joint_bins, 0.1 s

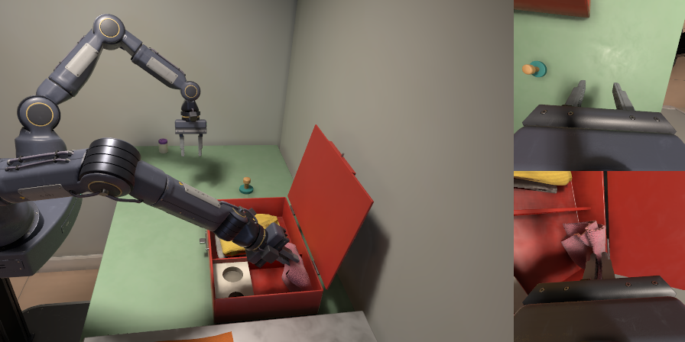R joints 13 67 9 65 -125 12 7, 776 -246 116, 79 0 -62, 62 0 79, 8. L joints 23 40 13 86 -15 54 -94, 518 276 168, 0 -28 -96, -100 0 0, 51. Torso joints 578. Base. Camera 510 -936 815, 18 84 -51, 98 -17 7

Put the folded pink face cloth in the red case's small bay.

131 127 133 132 121 131 131 10 128 128 128 128 128 128 128 118 128 128 128 128
